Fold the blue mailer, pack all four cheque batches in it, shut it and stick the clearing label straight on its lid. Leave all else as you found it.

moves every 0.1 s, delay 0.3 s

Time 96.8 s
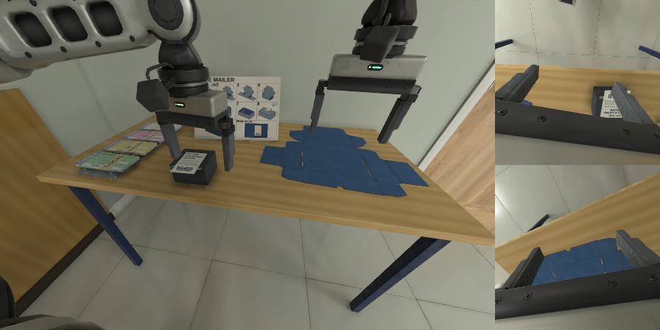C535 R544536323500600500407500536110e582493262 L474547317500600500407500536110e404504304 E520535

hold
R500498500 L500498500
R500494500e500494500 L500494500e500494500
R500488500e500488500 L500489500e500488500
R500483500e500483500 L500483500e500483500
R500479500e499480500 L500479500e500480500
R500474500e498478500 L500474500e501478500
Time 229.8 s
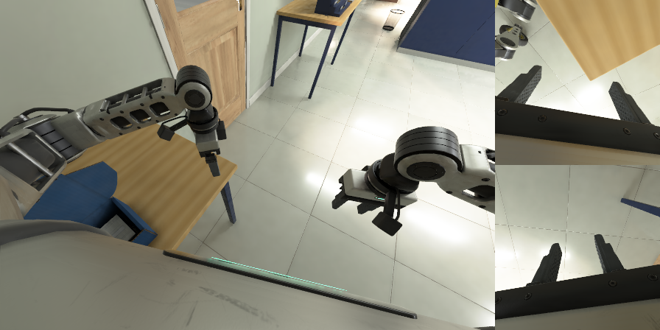C556 R559602285500600500402500521050e618550244 L472599321500600500478500598103e404558301 E512556

B499500508
B498500508
B498500508
B498500508
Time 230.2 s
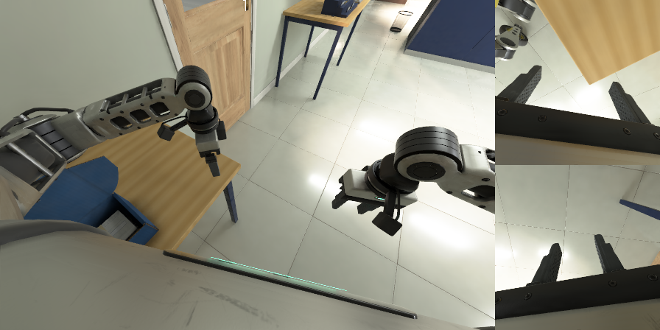C556 R559602285500600500402500521050e618550244 L472599321500600500478500598103e404558301 E512556

B499500508
B499500508
B499500507
B499500506
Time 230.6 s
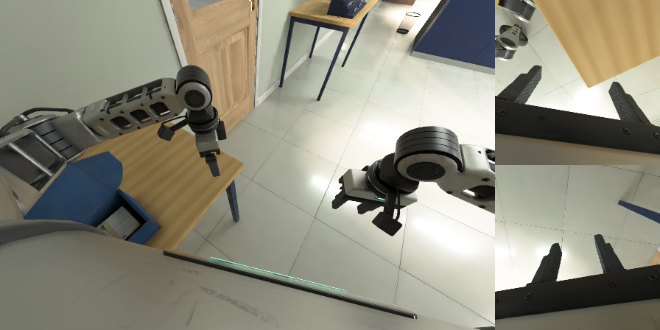C556 R559602285500600500402500521050e618550244 L472599321500600500478500598103e404558301 E512556

B499500506
B499500506
B499500505
B499500504
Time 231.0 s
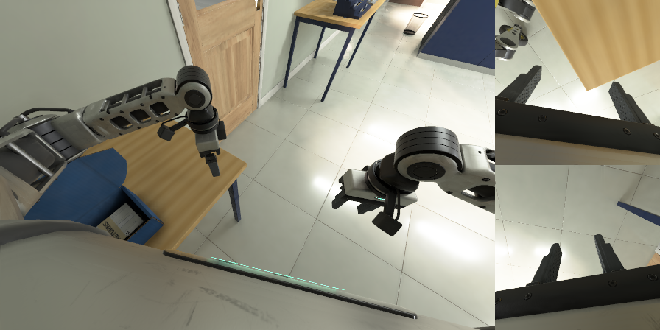C556 R559602285500600500402500521050e618550244 L472599321500600500478500598103e404558301 E512556

B499500504
B499500504
hold
B500500502
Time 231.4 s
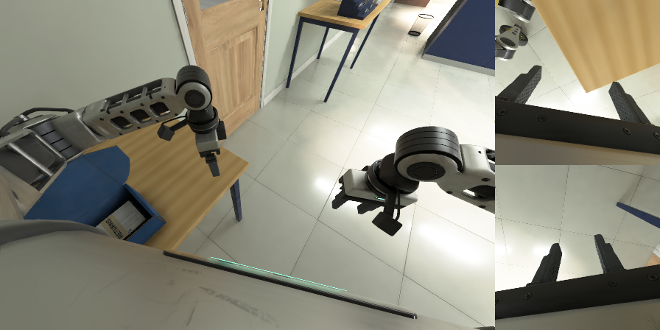C556 R559602285500600500402500521050e618550244 L472599321500600500478500598103e404558301 E512556

hold
B499500502
hold
B499500503
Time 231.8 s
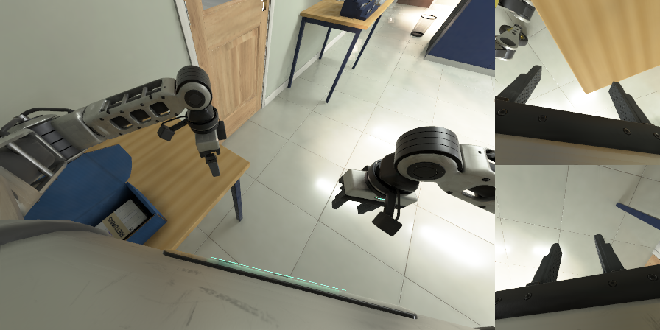C556 R559602285500600500402500521050e618550244 L472599321500600500478500598103e404558301 E512556

B499500509
B497500519
B494500529
L499500499500499500500 B492499539
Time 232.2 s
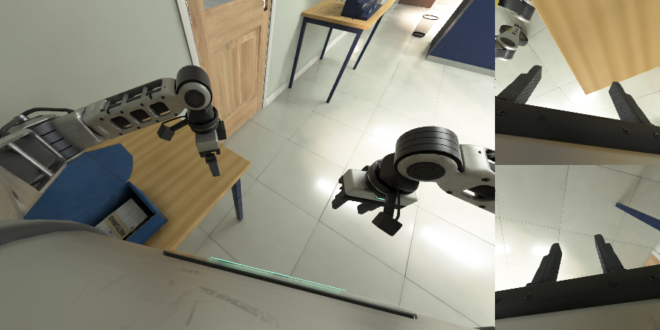C556 R559602285500600500402500521050e618550244 L472599321500600500478500598103e404558301 E512556

B491499547
B490500554
B488500561
R499500500 L499500500 B487499567
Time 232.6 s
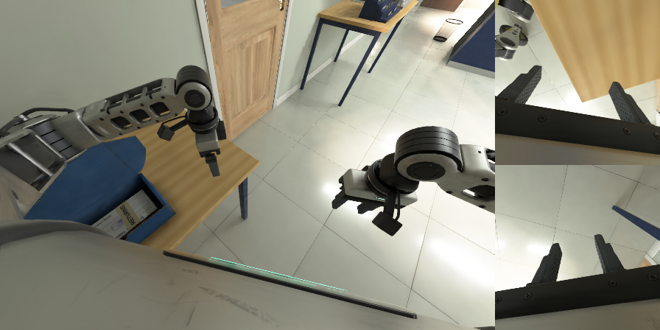C556 R559602285500600500402500521050e618550244 L472599321500600500477500597103e404558301 E512556

B486499572
B486499575
B485499578
B485499579
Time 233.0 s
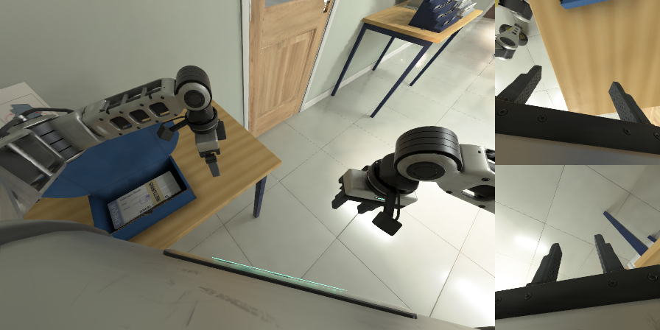C556 R559602285500600500402500521050e619550244 L472599321500600500477500597103e404558301 E512556

R500499500 B485499579
B485499578
B485499576
R500500500 B486499572
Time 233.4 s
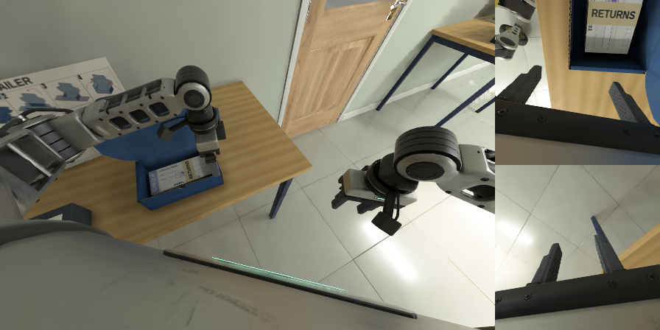C556 R559602285500600500402500521050e618551245 L472599321500600500477500597103e404558301 E512556

B487499568
B488499562
B490499555
B491499548
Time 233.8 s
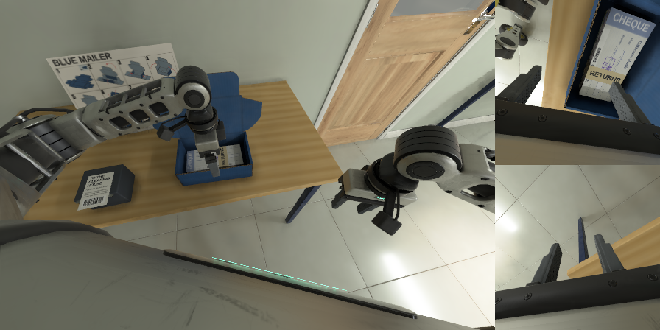C556 R559601285500600500402500521050e618551245 L472599321500600500477500597103e404558301 E512556

B493500540
B494500531
R501500500 B496500521
L501500500 B498500512
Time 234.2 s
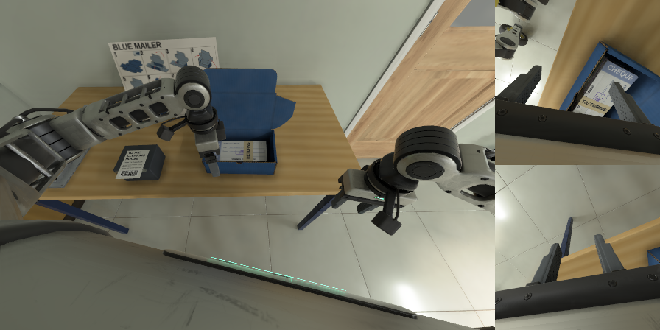C556 R559601285500600500402500521050e618551245 L472599321500600500477500597103e404558301 E512556

R501500499
L501500501
hold
hold
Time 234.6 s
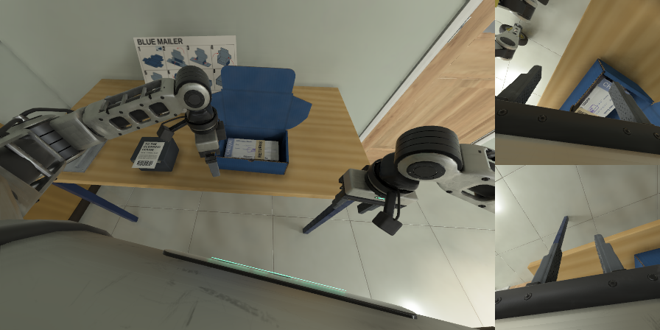C556 R559601285500600500402500521050e618550245 L472599321500600500477500597103e404558301 E512556

hold
R497490523504487503540 L494491513500502496488
R494480547507475506500 L488482527500505492500
R492476556508471506500 L485479532501505490500
